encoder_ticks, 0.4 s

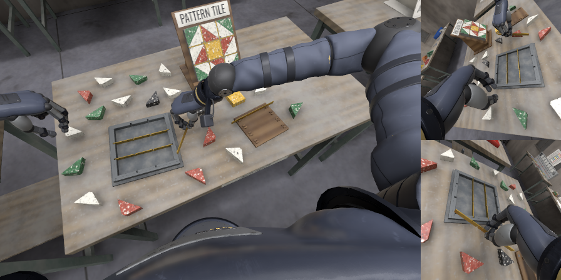R joints 83 37 -106 111 65 -38 19, 460 -25 91, 0 -1 -100, 43 90 -1, 0, tips 16 40 125, 23 54 126, 7 53 126, -10 41 58, -21 41 53. L joints 72 79 -76 112 106 -56 -34, 460 300 189, 0 0 -100, -50 86 0, 12, tips 16 -34 124, 24 -60 126, 7 -60 125, -10 -40 66, -21 -39 60. Torso joints 777. Base. Camera 114 -15 610, 47 -12 -88, -24 -97 0
2997,2470,840,3314,2791,1617,2268,0,16,40,125,23,54,126,7,53,126,-10,41,58,-21,41,53,2863,2951,1188,3319,3249,1413,1657,12,16,-34,124,24,-60,126,7,-60,125,-10,-40,66,-21,-39,60,777,0,0,2048

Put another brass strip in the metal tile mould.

2971,2279,852,3134,2981,1642,2005,0,16,48,122,23,52,125,6,49,124,-10,41,58,-20,40,53,2863,2951,1188,3319,3250,1413,1657,12,15,-33,124,24,-60,126,6,-61,126,-10,-40,66,-21,-39,60,778,0,0,2048
